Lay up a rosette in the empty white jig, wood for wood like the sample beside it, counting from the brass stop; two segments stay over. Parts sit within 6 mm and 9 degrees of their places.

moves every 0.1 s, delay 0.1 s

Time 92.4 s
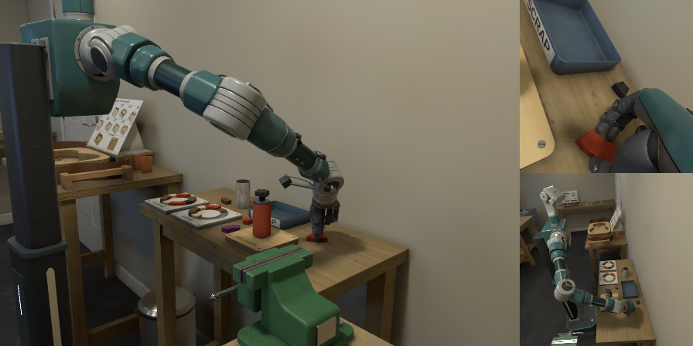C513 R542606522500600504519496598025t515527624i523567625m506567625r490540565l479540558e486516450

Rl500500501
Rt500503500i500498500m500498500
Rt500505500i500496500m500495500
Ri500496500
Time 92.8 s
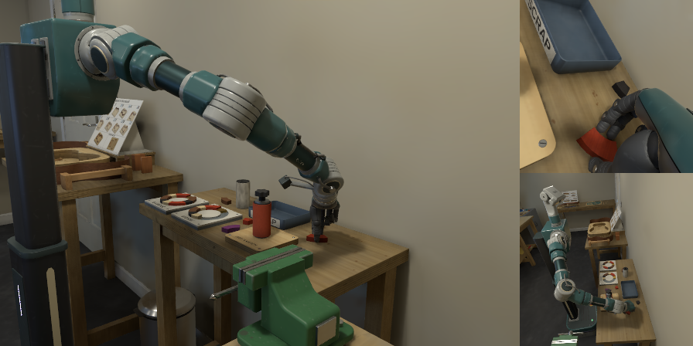C513 R542606522501600504519496598028t515526624i524568625m506568625r490540566l478539559e486516450

Rt500504500i500495500m500495500
Rt499500500i501500500m501500500
Rt500505499i500499499m500499499r500500499
Rt501509497i499497499m500497498r500500497l501500498
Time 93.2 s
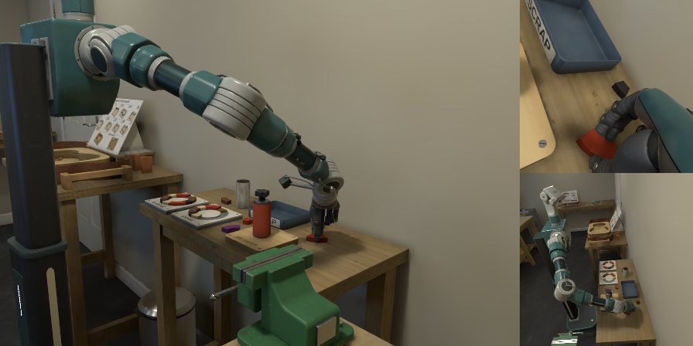C513 R542606522501600504519496598024t515527625i524566625m506566626r490540566l478539559e486516450

Rt501512497i499495499m499495498
Rr500500497l501500497
Ri499494499m500494499r500500497
Rm500494498r500500497l501500498
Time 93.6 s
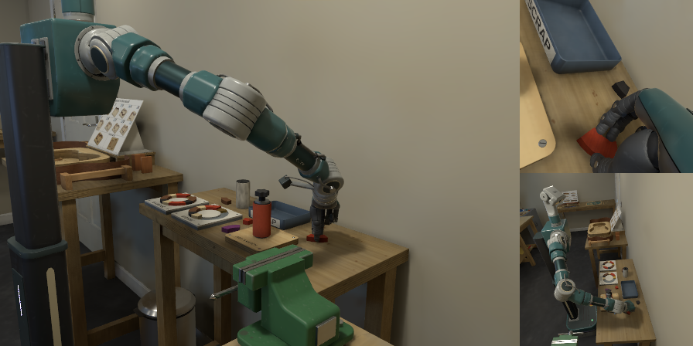C513 R542606522501600504519496598021t515530624i524566625m506566625r490540563l479539557e486516450

Rr500500497l500500498
Rr500500497l500500498
hold
Rr500501497l500501498
hold
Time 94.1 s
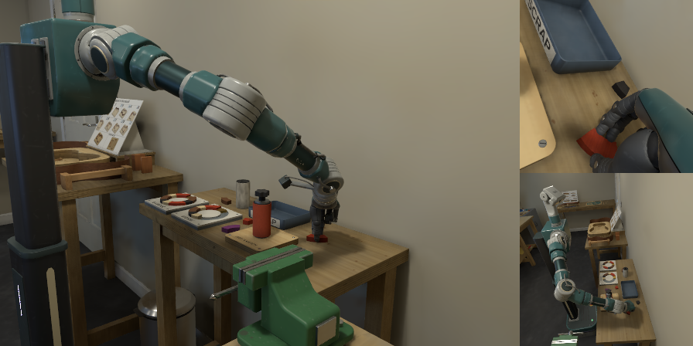C513 R542606522500600504519496598021t515529624i523565625m506565625r490540558l479540553e486516450

R498498500
Rr500501499l500501498
hold
hold
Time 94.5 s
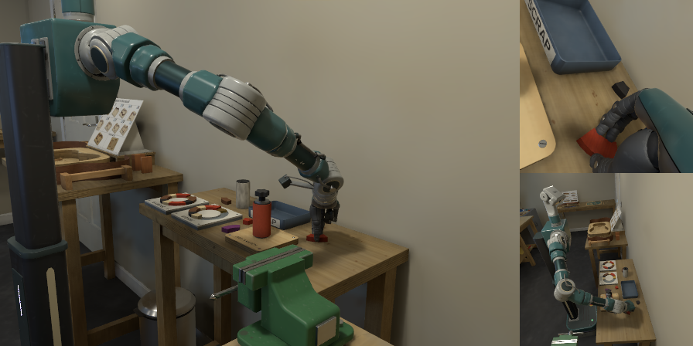C513 R541606522501600504519496598021t515529624i523565625m506565625r490541557l478541552e486516450

R499493500r499502499l500501500
R499485501500500499500
R497474508502499493500
R493469517504498488500
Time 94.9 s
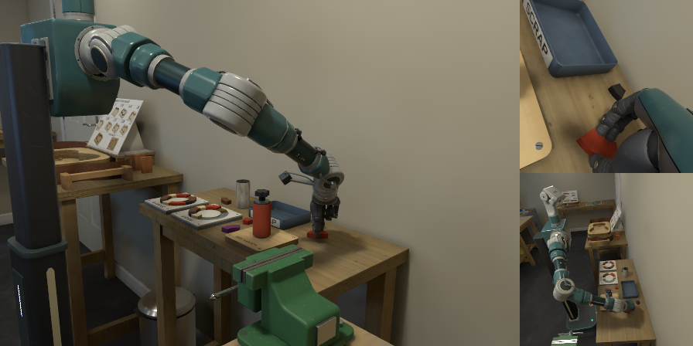C513 R542602522502600504519496598021t515529624i523565625m506565625r490543556l478542551e486514449

R487474524505498485500
R482483528505497485500e501486496
R479489530505497485500
R479491528505497487500
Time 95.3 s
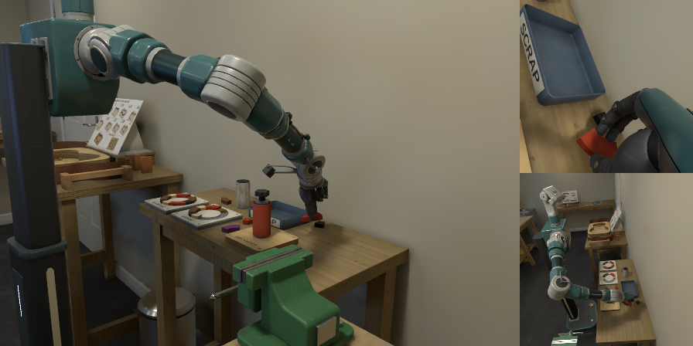C513 R537592533525596512512485598021t515529624i523565625m506565625r490543556l478542551e486505446

R476494525505498493500
R474496521503498497500
R473497520502498498500
R473497520502497498500
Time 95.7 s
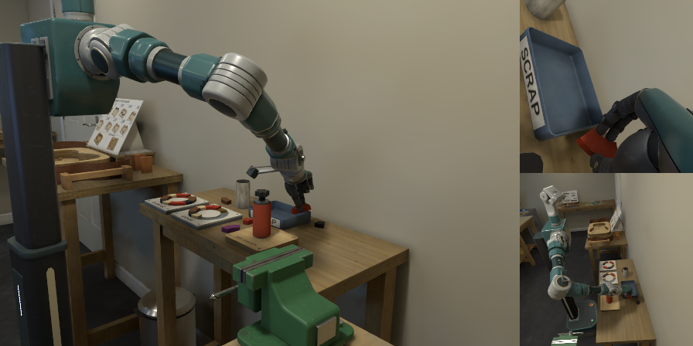C513 R529590542530594518508479597021t515529624i523565625m506565625r490543556l478542551e486506446

R464497524503497500500
R450497530503496502500
R439498530502495503500e486533500
R435498527502494503500e485532500
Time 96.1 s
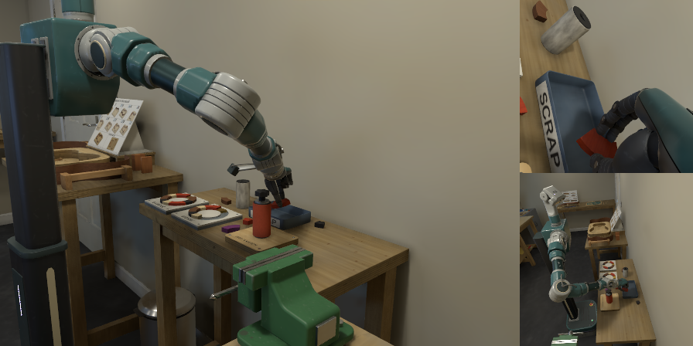C513 R513589553528593523503475597021t515529624i523565625m506565625r490543556l478542551e483514446

R432501521502494503500
R431502516501494504500
R433504509497495507500
R437504503493495510500
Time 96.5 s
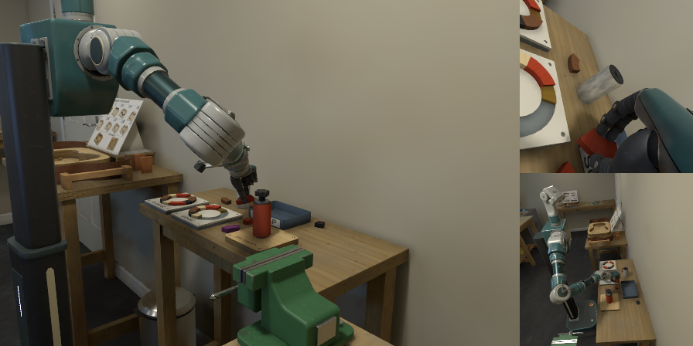C513 R486590561522594526496474597021t515529624i523565625m506565625r490543556l478542551e476528446

R446508496489495512500
R456511491486496513500
R470513489487497510500
R483514491490498507500
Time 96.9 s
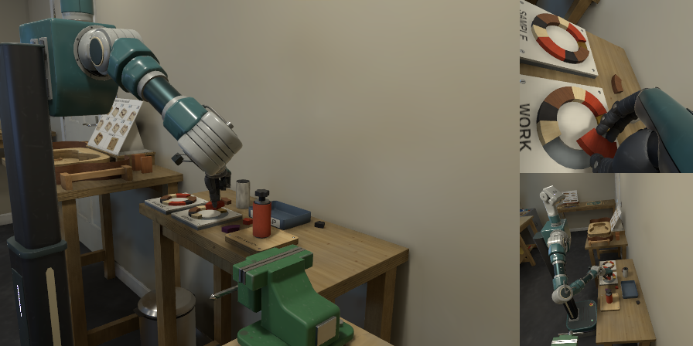C513 R465594559504599511494489599021t515529624i523565625m506565625r490543556l478542551e474533449

R492512494494499504500
R496507498
hold
hold
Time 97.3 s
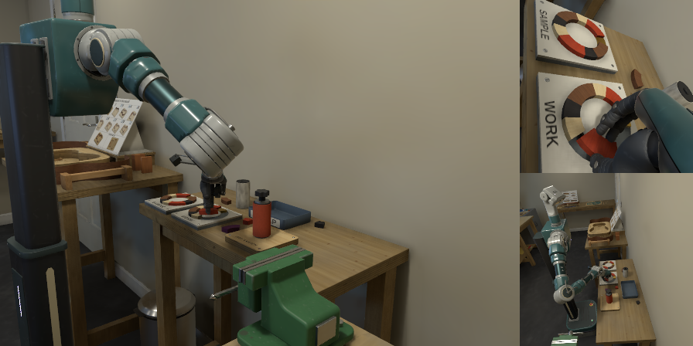C513 R462598557499600504493496600021t515529624i523565625m506565625r490543556l478542551e475534451

R498502500
R497504501500499501500
R497507501i500495498m500496499
R498509501
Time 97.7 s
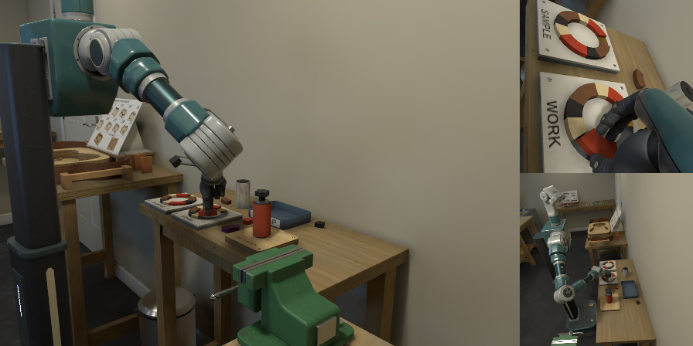C513 R461600557499600504492496600021t515529624i523565625m506565625r490543556l478542551e475535451

R498510500
R498508500
R497505500500502500500
R497503500500504500500
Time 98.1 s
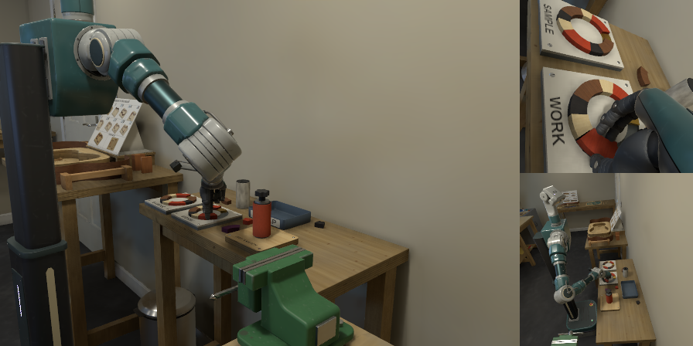C513 R461603557498600504492496600021t515529624i524565625m506565625r490543556l478542551e474536452

hold
R498500500
hold
hold
Rt502510497
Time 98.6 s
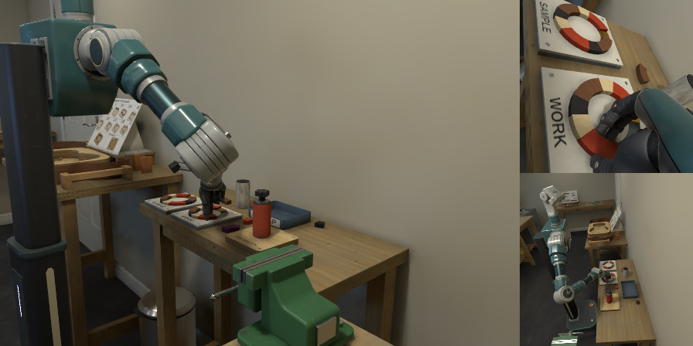C513 R461603557498600504496496600021t515529624i524565625m506565625r490543556l478542551e473538451

Rt501505499i500498500m500498499
Rt500499500i500501500m500501500
hold
Rt500498500i500502500m500502500
Rt500498500i500502500m500502500
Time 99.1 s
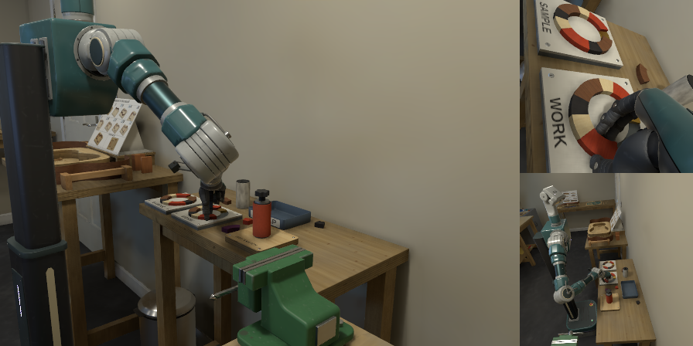C513 R461603557498600504496496600023t515528624i524566625m506566626r490543556l478542551e473538451

Rt500498500i500502500m500502500
Rt500498500i500501500
Ri500499500
R499496500t500492500i500504500m500506500r500499502l500499501
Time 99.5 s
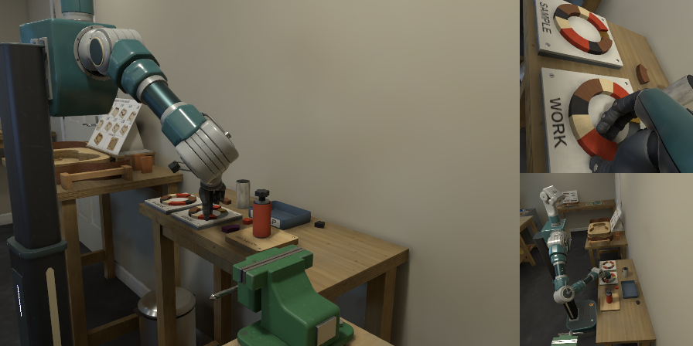C513 R461603557498600504496496600027t515526624i524568625m506568626r490543556l478542551e473538451

R499490500500500499500t500490500i500506500m500507500r501497503l501498505
R504481504503501497500t500493500m500505500r500499505l500499503
R513474510507503495500t500498500i500503500r500499503l501498505
R527474518513506491500r500500502l501499504
